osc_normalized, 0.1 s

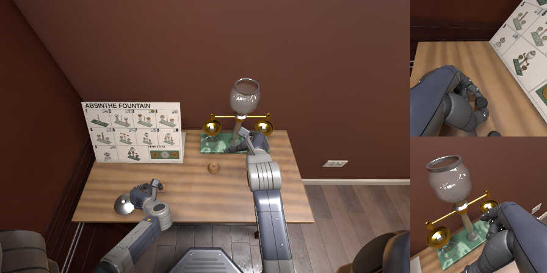R 479 -119 293, 54 45 -71, 64 -77 0, 70, tips 15 -12 123, 16 101 125, 6 43 75, -10 40 66, -21 39 60. L 417 260 34, 70 0 -71, 0 -100 0, 8, tips 15 -30 124, 15 -62 125, 6 -45 63, -10 -42 56, -22 -42 51. Base. Head 0 54. Camera 105 1 834, 59 0 -81, 0 -100 0

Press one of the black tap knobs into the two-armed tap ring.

[0.000, 0.000, 0.000, 0.000, 0.000, 0.000, -0.14, 0.000, 0.054, 0.003, -0.003, -0.048, 0.005, 0.000, 0.000, 0.000, 0.000, 0.000, 0.000, 0.000, 0.000, 0.000, 0.001, 0.000, 0.041, 0.000, 0.000, 0.000, 1.00, 0.000, 0.000, 0.000, 0.000, 0.000, 0.000, 0.000, 0.000, 0.000, 0.000, 0.000, 0.000, 0.000, 0.000, 0.000, 0.000, 0.000, 0.000, 0.000, 0.000]
